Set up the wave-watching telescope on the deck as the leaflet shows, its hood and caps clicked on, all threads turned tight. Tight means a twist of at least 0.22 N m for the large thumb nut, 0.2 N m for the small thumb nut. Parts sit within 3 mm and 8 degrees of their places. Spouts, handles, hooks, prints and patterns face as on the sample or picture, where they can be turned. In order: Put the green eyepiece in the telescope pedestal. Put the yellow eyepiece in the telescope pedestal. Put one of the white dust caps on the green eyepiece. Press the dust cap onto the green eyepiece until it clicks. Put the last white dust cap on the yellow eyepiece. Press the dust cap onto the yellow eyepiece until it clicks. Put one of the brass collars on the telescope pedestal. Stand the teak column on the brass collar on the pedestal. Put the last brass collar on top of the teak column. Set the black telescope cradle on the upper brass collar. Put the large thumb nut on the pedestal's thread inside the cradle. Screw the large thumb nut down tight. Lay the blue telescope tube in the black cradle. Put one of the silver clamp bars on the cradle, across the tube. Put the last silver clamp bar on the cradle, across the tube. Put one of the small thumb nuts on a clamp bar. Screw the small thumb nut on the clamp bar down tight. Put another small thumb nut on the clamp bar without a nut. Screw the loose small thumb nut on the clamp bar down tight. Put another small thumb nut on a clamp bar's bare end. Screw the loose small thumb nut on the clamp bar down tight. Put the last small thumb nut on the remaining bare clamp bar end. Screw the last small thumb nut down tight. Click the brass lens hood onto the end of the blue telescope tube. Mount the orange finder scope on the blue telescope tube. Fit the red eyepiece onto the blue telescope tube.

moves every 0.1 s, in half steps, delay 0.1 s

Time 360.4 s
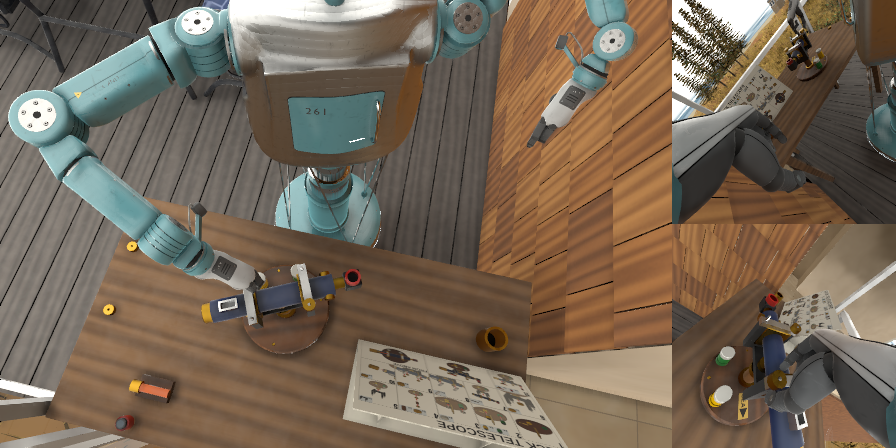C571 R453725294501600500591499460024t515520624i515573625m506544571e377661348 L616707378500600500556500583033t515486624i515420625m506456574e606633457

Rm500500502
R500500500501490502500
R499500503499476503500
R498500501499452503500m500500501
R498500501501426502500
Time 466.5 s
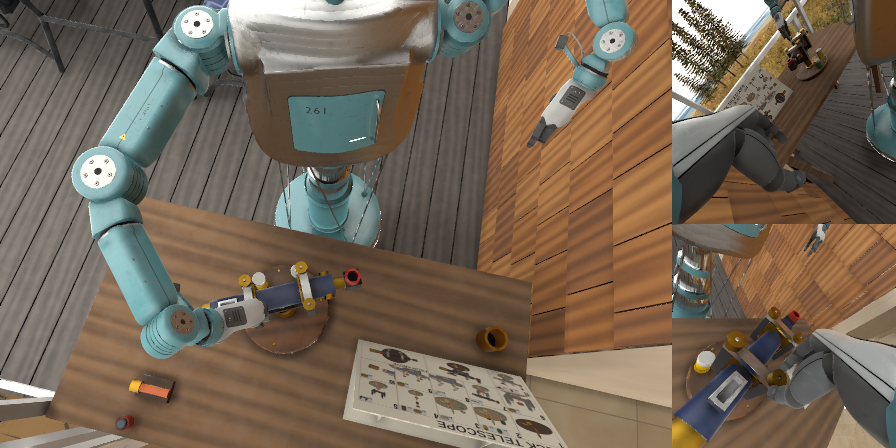C571 R458725274499600500598501522011t514528624i516565625m506544572e401668326 L616707378500600500556500583033t515486624i515420625m506456574e607633457

R498500501499598498500t504516495m500500497e442464541
R498500501499588498500m500500497
R501500502499580498500i503483495m500500497
R502500504499576498500
R502500504499578498500m500500497e491504509
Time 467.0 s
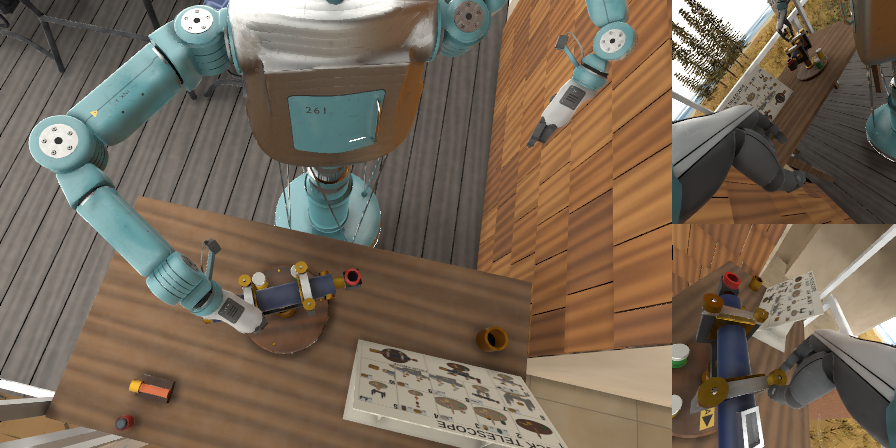C571 R457725274499600500582501443011t515529624i515564625m506544568e388660336 L616707378500600500556500583033t515486624i515420625m506456574e607632457

R501500502498580501500
R501500502498588501500m500500497
R503498501498600501500
R502498499497612499500e555510456
R502498499497616499500m500501499
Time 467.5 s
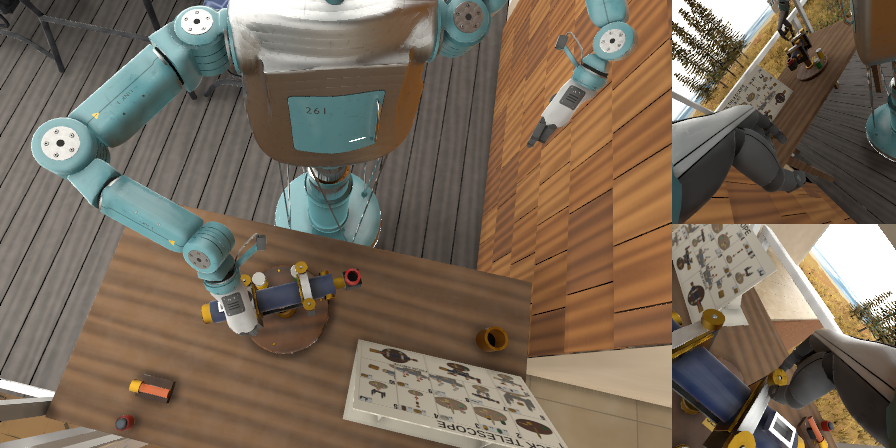C571 R457725274499600501521501402010t515529624i516565625m506544564e390662334 L616707378500600500556500583033t515486624i515420625m506456574e607633457

R502498499498616501500
R504498498498618501500
R502498499498618501500e599516456
R502500499498616501500e598488460
R502500499498608501500t502510498i501490497e593464467
